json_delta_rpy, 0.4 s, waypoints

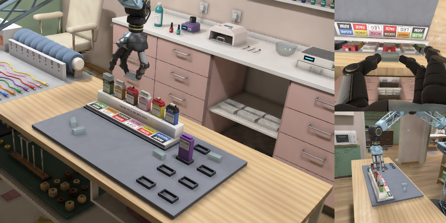R 788 343 1075, -3 1 -100, -39 92 2, 45, tips 0 -36 176, 30 97 176, 0 33 178, -30 97 176. Camera 172 -1129 1692, 43 79 -44, 89 -44 8

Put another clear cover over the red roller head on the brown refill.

{"arm": {"position": {"x": -0.5, "y": 0.6, "z": -6.3}, "rotation": {"roll": 0.0, "pitch": -0.3, "yaw": 0.0}, "grip": 0.20, "thumb": {"thumb_x": 0.0, "thumb_y": 21.6, "thumb_z": -6.0}, "index": {"index_x": 0.0, "index_y": -0.4, "index_z": 0.2}, "middle": {"middle_x": 0.0, "middle_y": -31.5, "middle_z": -11.0}, "ring": {"ring_x": 0.0, "ring_y": -0.4, "ring_z": 0.2}}}
